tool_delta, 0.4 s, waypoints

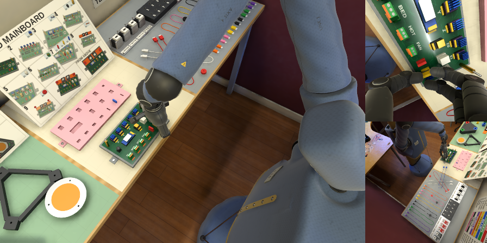R -68 851 512, 1 97 22, -50 -19 85, 6, tips 0 -17 159, 15 17 159, -15 6 159. Base. Camera 1618, 2 85 52, 100 -3 0

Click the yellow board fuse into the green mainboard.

R500501500500500500502t500498500i500502500m500502500 B500500500
